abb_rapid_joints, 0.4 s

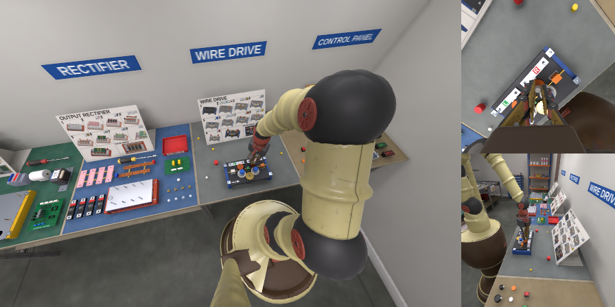R joints 8 -7 41 116 0 30 38, 407 -50 956, 0 0 -100, -71 -70 0, 12. Torso joints 254. Base. Camera 41 176 1730, 50 -12 -86, -23 -97 0
MoveAbsJ [7.8,-6.9,40.7,115.7,0.2,30.4,37.5], vmax, fine, tool0;
g_MoveTo 12.3;
Set_torso [254.2];
Set_base [0.0,0.0,0.0];

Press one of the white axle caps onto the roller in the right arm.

MoveAbsJ [7.9,-6.9,40.8,115.8,0.2,30.1,37.4], vmax, fine, tool0;
g_MoveTo 6.5;
Set_base [0.1,-0.1,0.0];
